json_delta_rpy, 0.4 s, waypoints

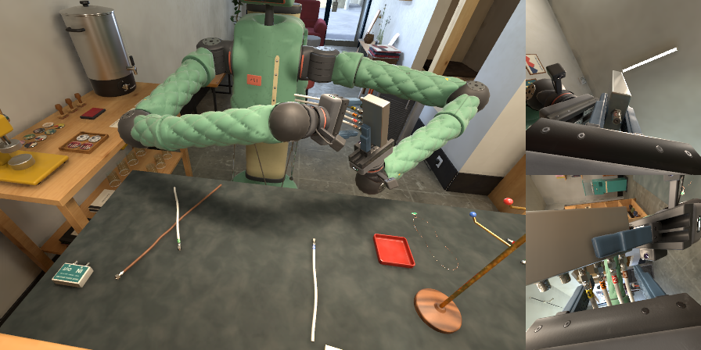R 628 302 1109, -55 82 -16, 16 -8 -98, 70. L 683 324 1119, 18 -32 93, -59 72 36, 22. Camera 1231 133 1407, -75 -8 -65, -14 99 3

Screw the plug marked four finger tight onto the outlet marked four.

{"right": {"position": {"x": 8.9, "y": -3.6, "z": -6.5}}, "left": {"position": {"x": 0.9, "y": -0.7, "z": 1.2}, "rotation": {"roll": -0.1, "pitch": 0.1, "yaw": 0.0}, "grip": 0.00}}
